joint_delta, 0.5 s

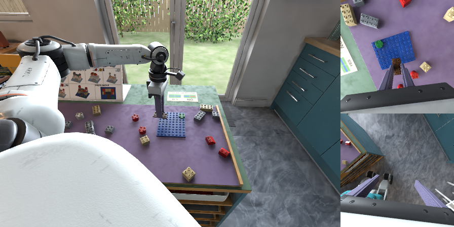R joints 134 55 -95 105 -57 112 -125, 360 -270 347, 0 0 -100, 0 -100 0, 128. L joints 102 77 -108 96 -88 85 -35, 427 462 77, -1 0 -100, -81 -59 1, 25. Torso joints 307. Base. Head 48 41. Camera 126 63 504, 51 56 -66, 74 -67 0

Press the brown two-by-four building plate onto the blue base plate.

R501499501498501501500500 L486361460427531435647475 T499 E500500
